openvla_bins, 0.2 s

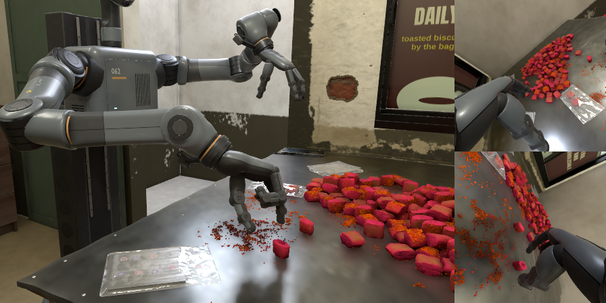R 70 121 636, 28 94 -21, 93 -20 32, 29, tips 17 15 124, 26 77 125, 6 44 75, -13 40 67. L 150 -165 1045, -1 98 21, -87 -12 47, 96, tips 17 13 122, 29 -106 123, 6 -107 125, -18 -107 121. Camera 312, 1 -98 -21

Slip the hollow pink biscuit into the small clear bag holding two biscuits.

130 130 128 128 126 127 77 128 128 128 128 128 128 128 128 128 128 128 128 128 128 128 128 128 128 255 128 128 128 128 128 128 128 128 128 128 128 128
